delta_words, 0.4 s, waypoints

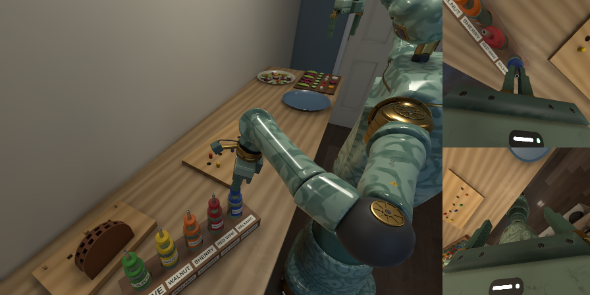R 499 192 1016, 0 100 0, 93 0 36, 110. L 32 477 439, -23 97 3, 15 1 99, 9. Base. Camera 653, -1 61 79, 100 2 0

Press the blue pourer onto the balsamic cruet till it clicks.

R left 2 up 1 near 1 tipaway 0 L left 1 down 1 near 1 tipright 1 open 16 B500500500
